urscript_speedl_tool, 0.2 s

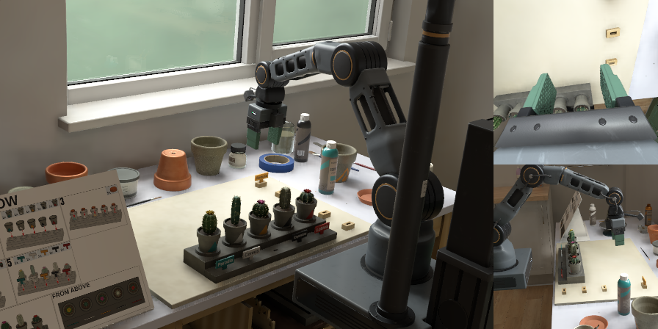R 89 647 1908, -5 100 6, 75 0 66, 65. Base. Camera 846, 2 35 94, 100 -7 0

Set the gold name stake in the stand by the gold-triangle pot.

speedl(in_tool([0.123, 0.165, 0.110, 0.05, 0.01, -0.01]), a=5)
rq_move(79)
set_base([0.000, 0.000, 0.00])
